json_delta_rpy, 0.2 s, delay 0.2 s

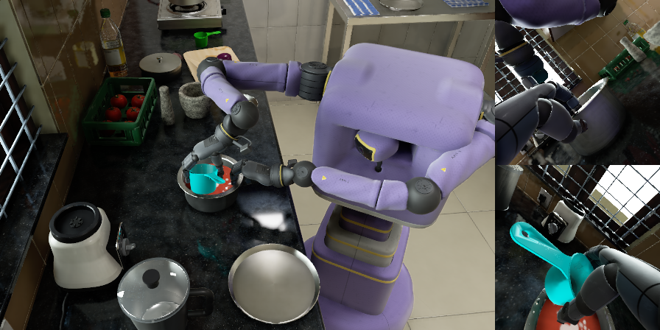R 489 -414 137, 12 -5 -99, 58 -81 11, 71, tips 15 -2 106, 26 84 106, 7 84 106. L 410 -355 73, 16 -61 -78, -20 75 -63, 1, tips 17 -31 105, 26 -48 106, 7 -48 106. Camera 1177 43 899, -68 -32 -66, -43 90 0

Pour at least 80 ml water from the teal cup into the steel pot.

{"right": {"position": {"x": -1.7, "y": -0.4, "z": 1.0}, "rotation": {"roll": -2.2, "pitch": 5.0, "yaw": -0.3}, "grip": 0.68}, "left": {"grip": 0.00}}
